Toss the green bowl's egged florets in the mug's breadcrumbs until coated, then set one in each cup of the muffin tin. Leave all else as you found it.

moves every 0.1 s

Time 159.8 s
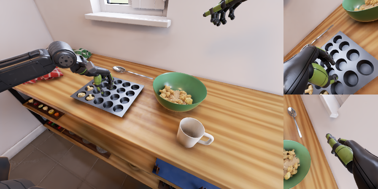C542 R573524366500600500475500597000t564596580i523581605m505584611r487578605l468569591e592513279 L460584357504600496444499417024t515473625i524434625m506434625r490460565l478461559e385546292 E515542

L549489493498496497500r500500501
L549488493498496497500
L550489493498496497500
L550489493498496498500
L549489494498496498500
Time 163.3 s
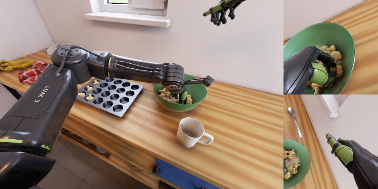C542 R573524366500600500475500597000t564596580i523581605m505584611r487578605l468569591e591513279 L550596344522597487465495407010t515467625i524441625m506443625r490460566l478461559e454539327 E515542

Lt501492497i499503499m500501499r500500498l501499498
Lt501487496i499505498m500502498r500500497
L499499499t501489496l501499497
L499497499t501490497i499507498m500504498r500500497
L499493499t501493498i499506498m500503499r500500497l500500498
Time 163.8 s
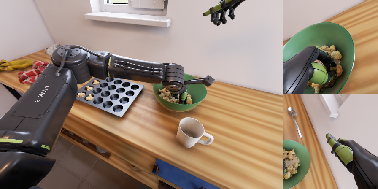C542 R573524366500600500475500597000t564596580i523581605m505584611r487578605l468569591e591513279 L550596344522597487465495407007t515463624i524441625m506443624r490459562l479460556e454539327 E515542

L499486499t501495499i499505499l500500498
L499480500r500500497l500500498
L499477500m500502499l500499498e499486497
L500478499r500499497l500499498
L500486499
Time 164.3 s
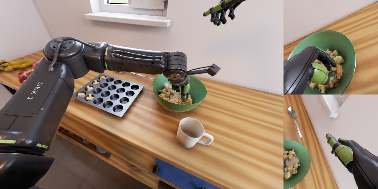C542 R573524366500600500475500597000t564596580i523581605m505584611r487578605l468569591e591513279 L550586344522597487464495407007t515464624i524441625m506443624r490459559l478459553e453533326 E515542

L499494499t501493498m500501500r500499498l500499498
hold
hold
Lr499499499
hold
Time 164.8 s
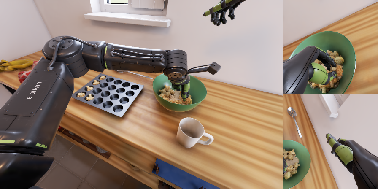C542 R573524366500600500475500597000t564596580i523581605m505584611r487578605l468569591e591513279 L550585344522597486465495407007t515464624i524441626m507443625r490458557l478458552e453533325 E515542

hold
hold
hold
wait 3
L496496500
L492491502501499500500
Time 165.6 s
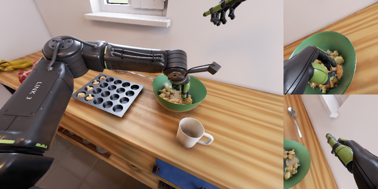C542 R573524366500600500475500597000t564596580i523581605m505584611r487578605l468569591e591513279 L549585344522597487465495407007t515464624i524441626m507443625r490458557l478458551e452533325 E515542

L483483504501499501500
L474477505501500502500
L466472508501500502500
L461471509501500502500
L458474510502500503500e466490491
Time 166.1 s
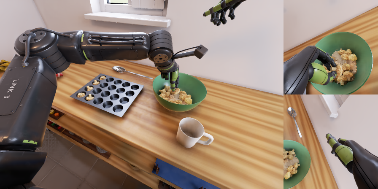C542 R573524366500600500475500597000t564596580i523581605m505584611r487578605l468569591e591513279 L534573348519597489466496406007t515464624i524441626m507443625r490458557l478458551e439528323 E515542

L457480510502501503500e466492490
L455487511501501503500e464499490
L452493511501500503500e463504489
L451499511501500503500e463507488
L451503511502500503500t502494498m499502498
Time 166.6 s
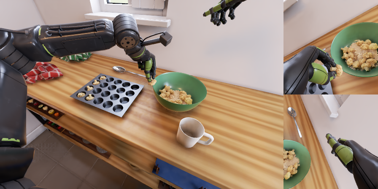C542 R573524366500600500475500597000t564596580i523581605m505584611r487578605l468569591e591513279 L509567355514599492465497406007t515464624i524441626m507443625r490458557l478458551e419528317 E515542

L452506511502500503500
L453510511501500503500
L452512512501500503500
L451513512502500503500e469513480
L453513511502500503500i499505498m500501500
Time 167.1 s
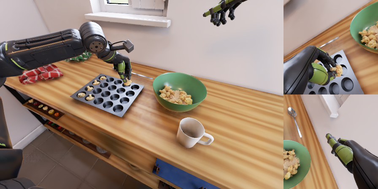C542 R573524366500600500475500597000t564596580i523581605m505584611r487578605l468569591e592513279 L482573362509599495465498406007t515464624i524441626m506444623r490458557l478458551e400536308 E515542

L453513511502500503500
L453514511502500503500
L452514511502500503500
L453514511502500503500
L455514511501500503500
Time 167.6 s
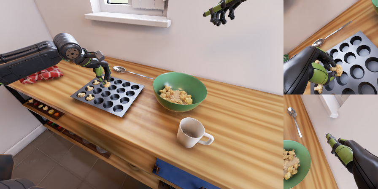C542 R573524366500600500475500597000t564596580i523581605m505584611r487578605l468569591e592513279 L455582369504600499465500406007t515464624i524441625m506444624r490458557l478458551e388544296 E515542

L461515509501500503500
L471515506501500502500
L482512504501500502500t501494498r500499499
L491509501501500501500
hold
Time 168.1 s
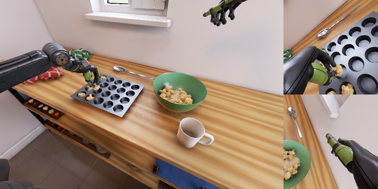C542 R573524366500600500475500597000t564596580i523581605m505584611r487578605l468569591e592513279 L440589373500600500465500406007t515464624i524441625m506444624r490457556l478458551e384548291 E515542

hold
hold
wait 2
L502499499
L503499499
hold
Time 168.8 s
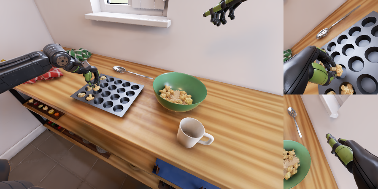C542 R573524366500600500475500597000t564596580i523581605m505584611r487578605l468569591e592513279 L441590373500600500465500406007t515464624i524441625m506444624r490457556l478458551e384548291 E515542

Lt500495498m501500500
hold
hold
L500505499e501498501
L499512499e501499501
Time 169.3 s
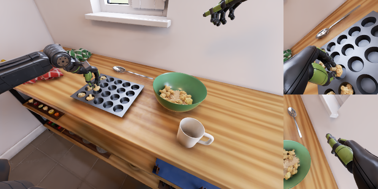C542 R573524366500600500475500597000t564596580i523581605m505584611r487578605l468569591e592513279 L441591373500600500465500406007t515464623i524441625m507443624r490457556l478458551e384548291 E515542

L500514499500500500500
L500512498t501496500i499504499
L501507498t500499500i500501500
Lt500501500i500499500m500499500
Lt500503499i500497500m500496500
